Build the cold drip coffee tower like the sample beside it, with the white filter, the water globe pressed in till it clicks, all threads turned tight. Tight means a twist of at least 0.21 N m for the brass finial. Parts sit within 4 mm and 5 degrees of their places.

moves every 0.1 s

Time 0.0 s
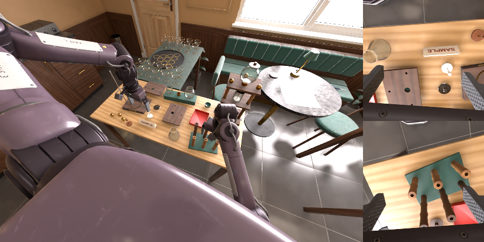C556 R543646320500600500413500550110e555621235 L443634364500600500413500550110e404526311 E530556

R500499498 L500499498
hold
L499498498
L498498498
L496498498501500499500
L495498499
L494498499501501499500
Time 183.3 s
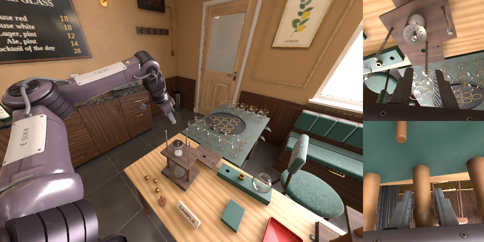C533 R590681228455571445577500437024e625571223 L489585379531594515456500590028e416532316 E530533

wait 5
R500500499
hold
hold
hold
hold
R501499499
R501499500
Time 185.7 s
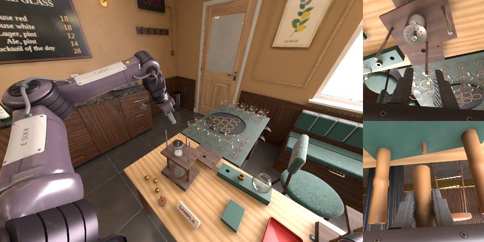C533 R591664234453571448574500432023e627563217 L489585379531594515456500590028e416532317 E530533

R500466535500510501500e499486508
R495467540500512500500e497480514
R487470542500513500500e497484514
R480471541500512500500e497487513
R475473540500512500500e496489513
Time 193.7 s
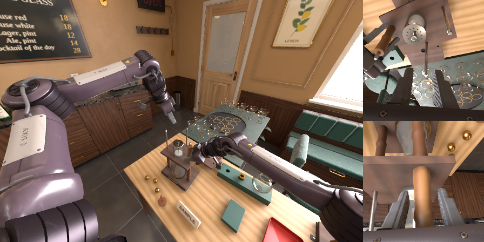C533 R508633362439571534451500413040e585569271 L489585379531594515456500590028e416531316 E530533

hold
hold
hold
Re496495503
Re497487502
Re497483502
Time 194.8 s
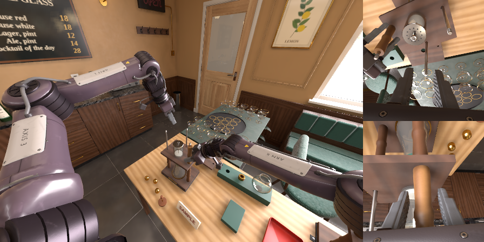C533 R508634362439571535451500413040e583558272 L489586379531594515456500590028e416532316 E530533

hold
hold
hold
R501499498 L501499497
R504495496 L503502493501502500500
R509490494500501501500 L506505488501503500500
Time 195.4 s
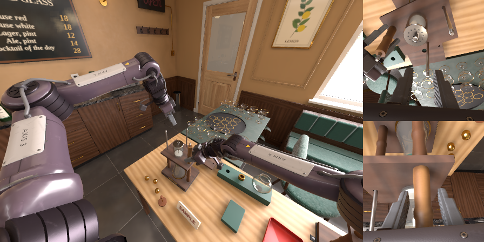C533 R509633361438571535451500413040e584557272 L490587377531594515458500591028e416532315 E530533

R514484491 L510509480501504499500
R517480488500500500500 L514513472501505498514
R519476488 L517518464501506497500
R522473488500501500500e516483488 L519521459501508497500
R527468487500502500500e520479483 L521523458501509496500
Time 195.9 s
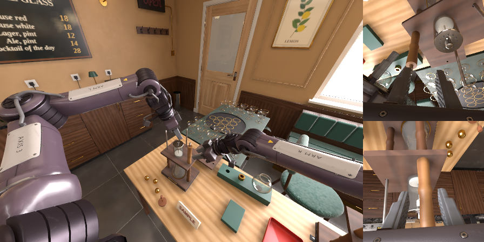C533 R520620356439571536449500414040e595549266 L499597360537592513469499595040e410538314 E530533

R531463486500503500500e521479480 L522523458501509496500
R531463488500503500500e519480479 L522523457501508496500
R529466489500503500500 L523524457501508496500
R524472491499503500500 L523524458500509496500
R519478493499502500500 L523524458500509496500e507501506
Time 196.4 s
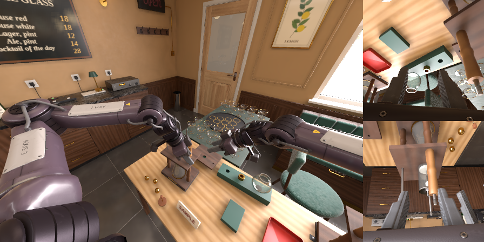C533 R535602352441571539444500417040e605539254 L512610338545589507485500599042e408544315 E530533

R513484495500501500500 L522524459500509496500e511500508
R508490496500501500500 L523524459500508496500e514501511
R504495498 L523524458500508496500e518501513
L523524458500509496500e522502515
L523524458500509496500e526505517
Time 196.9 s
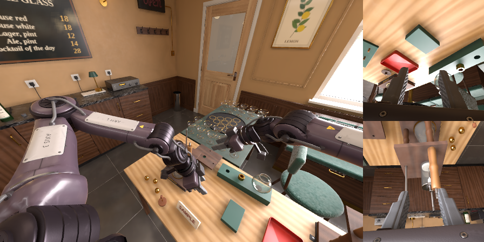C533 R539598351442571540443500418040e607536251 L524623317552586500500500600042e416544321 E530533

L524524459500508496500e531506518
L524524459500508496500e535507518
L523524458500509496500e537511517
L523524458499509496500e540515515
L523525459499509496500e542518513
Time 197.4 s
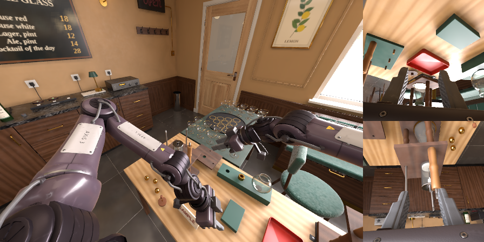C533 R538599351442571540443500418040e607536251 L539639292558581489518500598042e436549330 E530533

R500499498 L523525460500508496500
L523524460499508496500
L523524459499509496500
L524525460499509496500e543526499
L523525460499508496500
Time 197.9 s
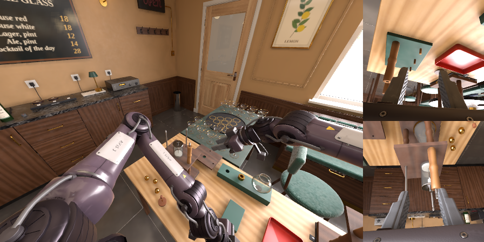C533 R538599351442571540443500418040e607536251 L551652272560577479532500595042e459563334 E530533

L523525460499508496500
L523525460499508497500
L522524461499508497500e536527485
L521523466499507497500e532523484
L519521472499505497500e526521484
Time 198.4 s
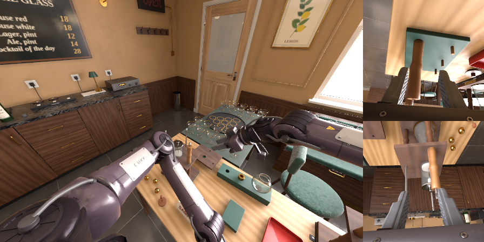C533 R538599351442571540443500418040e607536251 L565667250561572468547500589042e479579327 E530533

L516518478499504498500
L512515484
L509511491500501500500
L506507494
L503503497
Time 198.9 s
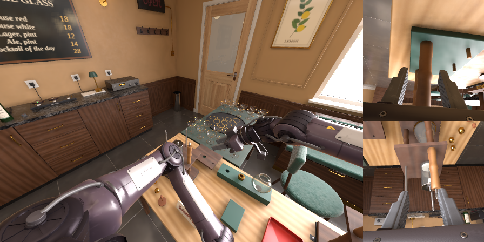C533 R538598351442571540443500418040e607536251 L571673243561571465549500587042e487587321 E530533

hold
hold
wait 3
R498500500 L498500501
R497500500
hold
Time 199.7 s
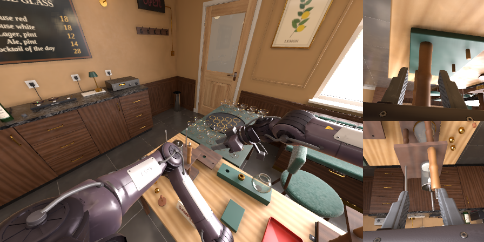C533 R538599351442571540443500418040e606536252 L571673244561571465549500587042e487587321 E530533

hold
hold
L503502497500500499500
L508504495
L512508494
L514511493e512507489
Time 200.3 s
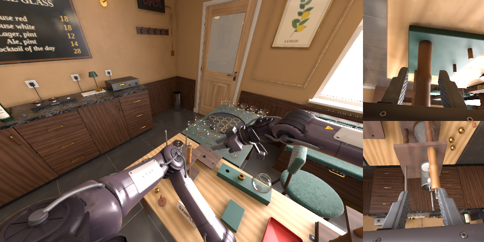C533 R538599351442571540443500418040e607536252 L574676242561571465549500587042e490589318 E530533

L511512492e511507489
L508510494e508507491
L506507496
L504505497
hold
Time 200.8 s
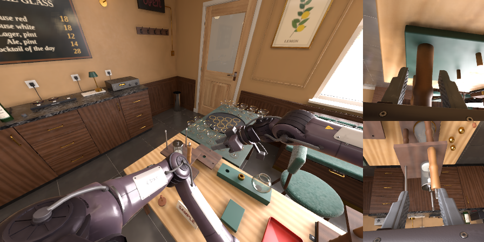C533 R538599351442571540443500418040e606536252 L579681240561571465549500587042e494593314 E530533

hold
L499499500500500500460
L499500500500500500460
L499500500500500500460
L499499499500500500462
hold
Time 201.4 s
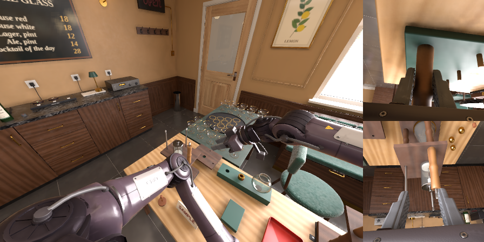C533 R538599351442571540443500418040e606536252 L579681239561571465549500587023e494593314 E530533

hold
hold
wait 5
L499494500
L499488500
L499484500
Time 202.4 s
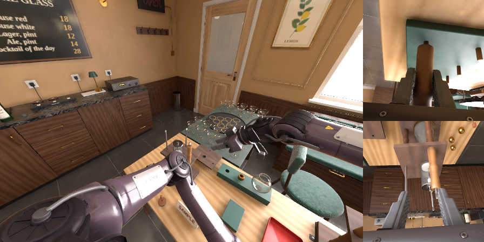C533 R538599351442571540443500418040e606536252 L579678240561571465549500587023e494592315 E530533

L499480500
L496476505e496485510
L492473511500499500500e491480515
L485472521500498500500e481478521
L478471530500498499500e471475525
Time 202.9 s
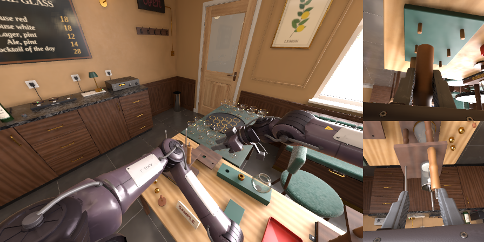C533 R538599351442571540443500418040e606536252 L574664247562571467548500588023e488583322 E530533

L474473536500498499500e464473525
L473475539500497500500e459473523
R499499499 L473475540500497500500e456473519
L473475539500498500500e453473515
L473475539500498500500e452472510
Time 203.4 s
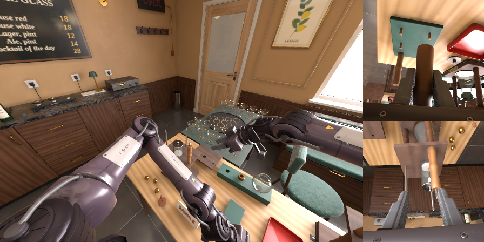C533 R538598351442571540443500418040e607536251 L559649268564571470543499590023e465568333 E530533

L473476539500497500500e450475505
L473476539500497500500e449476501
L473476539500497500500
L473476540500497501500
L474476540
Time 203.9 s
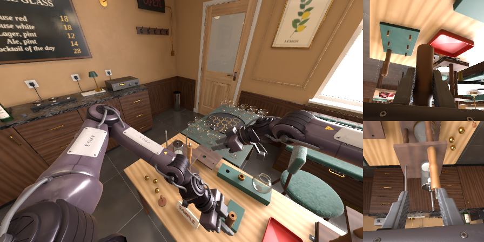C533 R538599351442571540443500418040e607536251 L544636291565571473538500593023e436555331 E530533

L474476539500498500500
L474477540500497500500e457489481
L473477540500497500500e461491479
L474477540500497500500
L474477540500497501500
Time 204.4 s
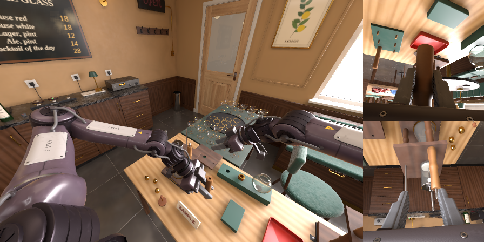C533 R538599351442571540443500418040e607536252 L528623313567570477533500594023e412550319 E530533

L474476541500497501500
L474476541
L474477540501498500500
L474477541501497500500
L474476542500497501500
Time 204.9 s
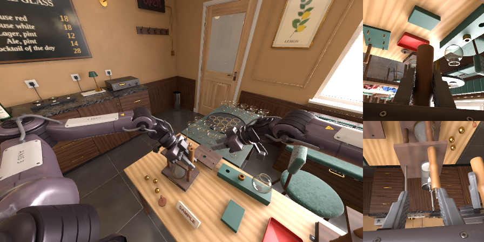C533 R538599351442571540443500418040e607536251 L513610336568570480528500596023e401553309 E530533

L474477541500497501500
L474478541500497501500e500492501
L474478542501497500500e505490503
L474478542501497500500e508490506
L475478541500497501500e510486509
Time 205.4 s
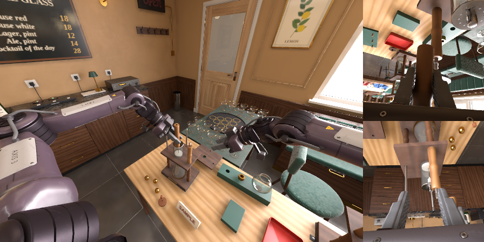C533 R538599351442571540443500418040e607536251 L498598360569570484523500597023e401550309 E530533

L475478541500497501500
L476479540501497501500
L478482537500497500500
L481487532500498500500
L485494526501498501500
